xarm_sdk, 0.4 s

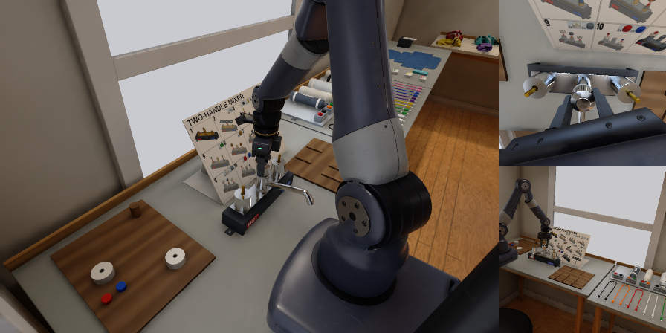R 397 -177 147, 0 0 -100, 34 -94 0, 40. Base. Camera 56 388 655, 45 -65 -61, -81 -59 3
arm.set_servo_cartesian([397.4, -176.8, 146.6, -179.9, 0.0, 20.0])
arm.set_gripper_position(307)
base.move(0.0, 0.0, 0.0)

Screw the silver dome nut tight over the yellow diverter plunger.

arm.set_servo_cartesian([396.1, -177.4, 145.4, -179.9, 0.0, -11.5])
arm.set_gripper_position(230)
